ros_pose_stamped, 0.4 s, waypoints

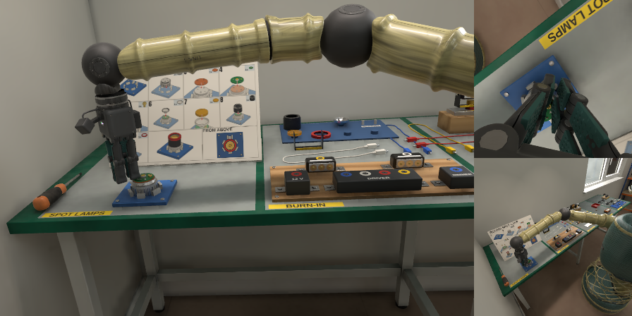R 838 273 65, 0 0 -100, 100 2 0, 8. Base. Camera 62 479 367, 79 -51 -35, -56 -82 -7
pose: {position: {x: 0.8376, y: 0.2732, z: 0.0649}, orientation: {x: -0.699, y: -0.715, z: 0.001, w: 0.002}}
gripper: {position: 0.0082}
base: {forward: 0.0000, left: 0.0000, turn_left: 0.000}

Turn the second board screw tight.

pose: {position: {x: 0.8539, y: 0.2662, z: 0.0644}, orientation: {x: -0.933, y: -0.359, z: 0.002, w: 0.004}}
gripper: {position: 0.0054}
